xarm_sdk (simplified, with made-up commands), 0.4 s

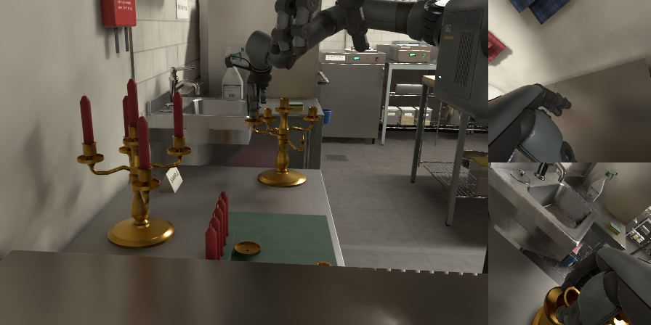R 590 -293 1026, 0 3 -100, 9 -100 -2, 20, tips 16 28 124, 25 64 125, 6 66 124, -13 42 56. L 462 490 1261, 0 0 -100, -82 -58 0, 96, tips 17 13 122, 29 -106 123, 6 -107 125, -18 -107 121. Base. Camera 510 1034 1280, 8 -95 -30, -100 -8 1
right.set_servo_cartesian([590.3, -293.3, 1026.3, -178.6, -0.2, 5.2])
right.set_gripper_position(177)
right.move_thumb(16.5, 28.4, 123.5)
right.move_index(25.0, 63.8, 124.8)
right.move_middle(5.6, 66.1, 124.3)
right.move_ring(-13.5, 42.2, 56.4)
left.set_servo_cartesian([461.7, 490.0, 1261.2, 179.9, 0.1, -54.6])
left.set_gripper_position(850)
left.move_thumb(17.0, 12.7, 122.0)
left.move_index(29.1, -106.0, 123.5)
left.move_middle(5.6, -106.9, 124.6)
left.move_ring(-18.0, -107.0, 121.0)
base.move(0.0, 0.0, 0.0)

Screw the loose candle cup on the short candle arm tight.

right.set_servo_cartesian([588.3, -294.3, 1027.2, -178.6, 0.2, -24.8])
right.set_gripper_position(45)
right.move_thumb(17.9, 44.5, 118.8)
right.move_index(24.1, 56.2, 122.6)
right.move_middle(5.6, 58.3, 121.4)
right.move_ring(-13.4, 42.2, 56.3)
left.set_servo_cartesian([460.8, 489.5, 1261.7, 179.9, 0.0, -54.6])
